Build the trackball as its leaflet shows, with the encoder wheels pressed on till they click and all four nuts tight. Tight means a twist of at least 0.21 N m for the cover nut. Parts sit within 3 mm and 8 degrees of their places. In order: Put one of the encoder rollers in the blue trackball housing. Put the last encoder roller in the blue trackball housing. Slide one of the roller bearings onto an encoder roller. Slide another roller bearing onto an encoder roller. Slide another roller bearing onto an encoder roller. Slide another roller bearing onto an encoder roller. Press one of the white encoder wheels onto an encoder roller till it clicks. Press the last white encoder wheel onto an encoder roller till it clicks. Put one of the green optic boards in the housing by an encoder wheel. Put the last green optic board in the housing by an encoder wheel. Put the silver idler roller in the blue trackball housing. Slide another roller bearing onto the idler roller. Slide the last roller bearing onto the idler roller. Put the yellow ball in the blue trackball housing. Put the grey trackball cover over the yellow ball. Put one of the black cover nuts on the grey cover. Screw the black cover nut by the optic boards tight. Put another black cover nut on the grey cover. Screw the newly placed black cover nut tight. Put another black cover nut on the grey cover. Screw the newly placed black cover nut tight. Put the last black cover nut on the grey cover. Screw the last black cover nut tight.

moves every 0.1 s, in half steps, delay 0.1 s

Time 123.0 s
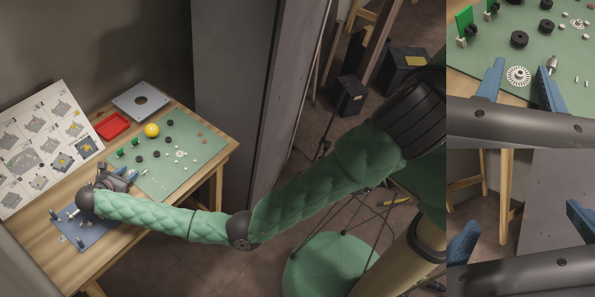C551 R635821474402514517511466593110e780731436 L425774445540542581590500456040e525744371

hold
Le488490475
Le481480449
Le476474439
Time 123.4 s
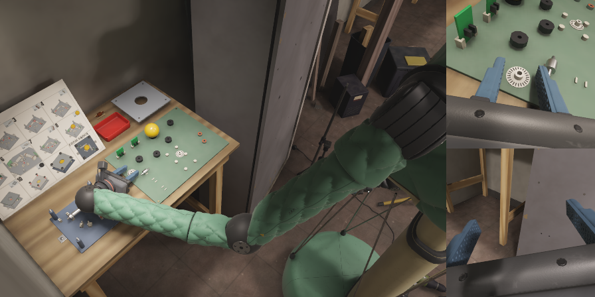C551 R635821474402514516511466593110e780731436 L425773445540542581590500456040e524742366

Le474472441
Le473470444
Le471466448
Le471462452
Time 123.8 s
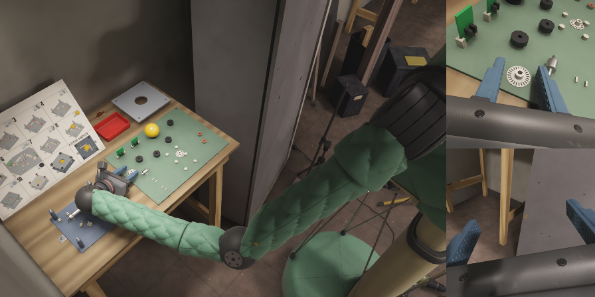C551 R635821474402514517511466593110e780731436 L425774445540542581590500456040e519736353

Le469460454
Le469460458
Le476468471
hold
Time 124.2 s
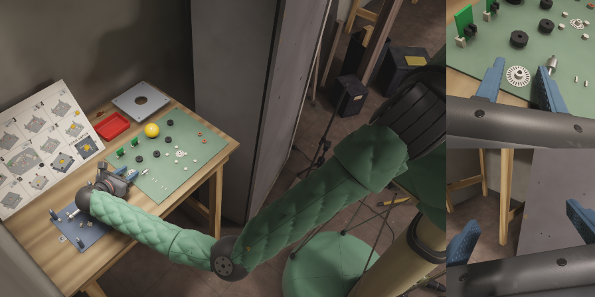C551 R635821474402514517511466593110e780731436 L425774444540542581590500456040e515730345

hold
hold
Le490490497
Le479474483
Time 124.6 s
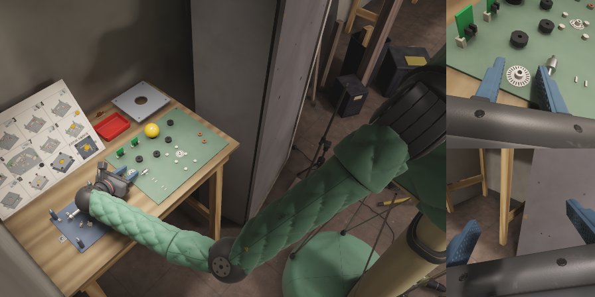C551 R635821474402514517511466593110e780731437 L425774445540542581590500456040e513727342

Le472462476
Le470458476
Le471458478
Le469456482
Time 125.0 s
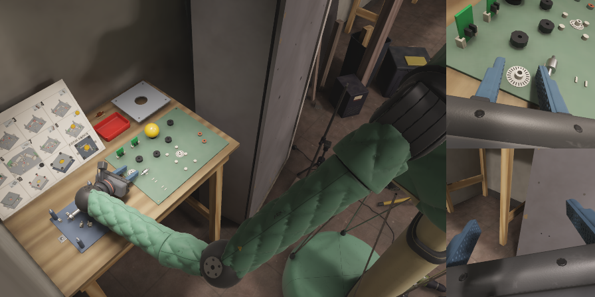C551 R635821474402514517511466593110e780731436 L425774444540542582590500456040e507718336

Le471458486
Le471458490
Le471460492
L502496500500494500500
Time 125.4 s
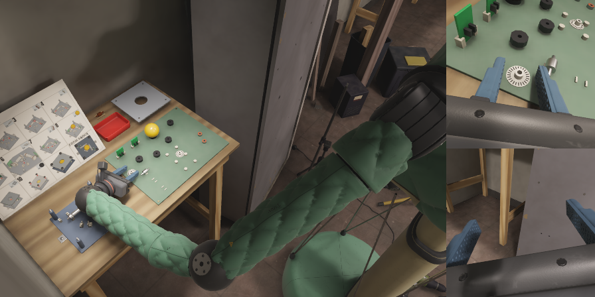C551 R635821474402514517511466593110e780731437 L425774445540542582590500456040e503711333

L502498504500478500500
L502496506500468502500
L500494506500464502500
L498496506500462500500
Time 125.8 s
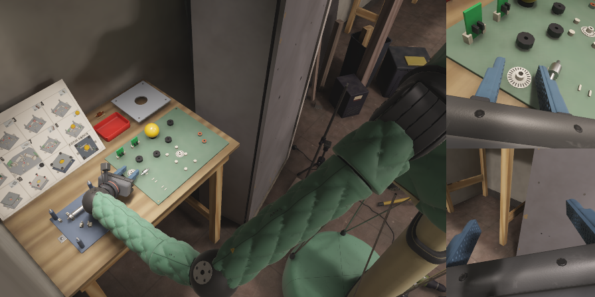C551 R635821474402514517511466593110e780731437 L424774446523542588597500475040e505708323

L498498506500462500500
L498498504500462500500
L504504504500462500500
L506508502500462498500
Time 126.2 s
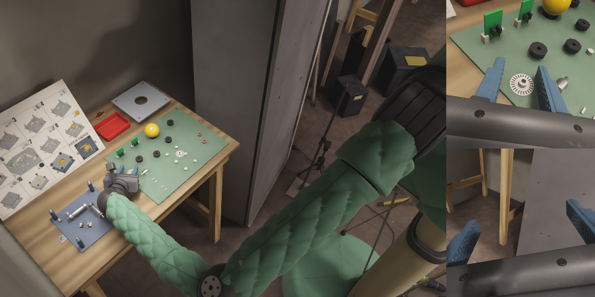C551 R635821474402514517511466593110e780731436 L423773447500542591600500499040e509708317

L500500500500462500500
L496492502500462500500e498474474
L498496502500462500500e489464479
L498496504500462502500
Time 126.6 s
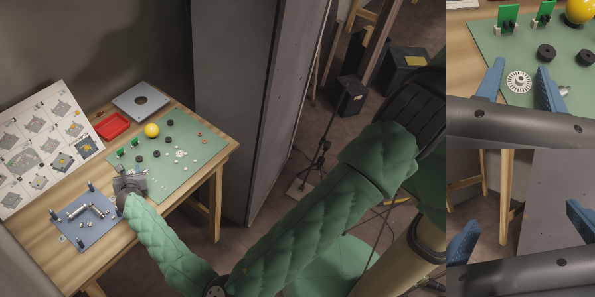C551 R635821474402514517511466593110e780731437 L423774447473543586595499530040e511702309

L500496504500462502500
L502494504500462500500e444418507
L500494498500462500500
L500498494500462500500
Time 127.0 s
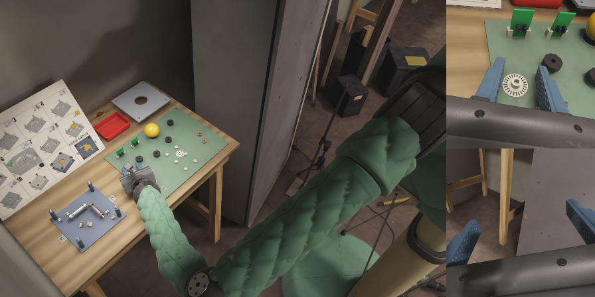C551 R635821474402514517511466593110e780731437 L423774448453542577585500552040e503691309

L500498494500462500500
L500496496498462500500
L502496498498462500500
L504498498500462500500e493518524
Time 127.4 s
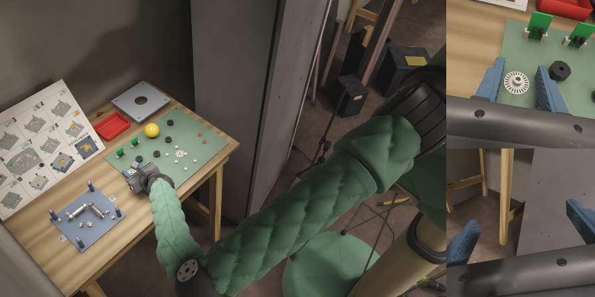C551 R635821474402514517511466593110e780731437 L422774446431543558564500576040e498686313

L504498498500462500500
L502498498500462500500
L504498498500464500500
L504496496500464502500
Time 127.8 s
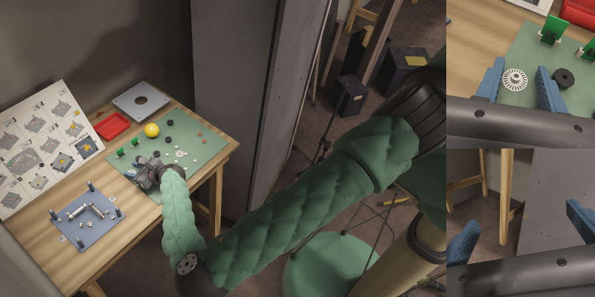C551 R635821474402514517511466593110e780731437 L422775446419543540544499590040e497690317

L506496496500462502500
L506496496500462500500e526570531
L506496496500462500500e540588532
L508498494498462500500e538582536
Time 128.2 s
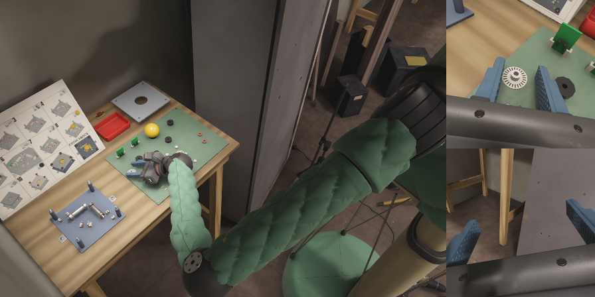C551 R635821474402514517511466593110e780731437 L423775445411543514515500599040e502705325

L508498494498462500500e533572546
L506498496500470502500e526556538
L504498498500482502500
hold
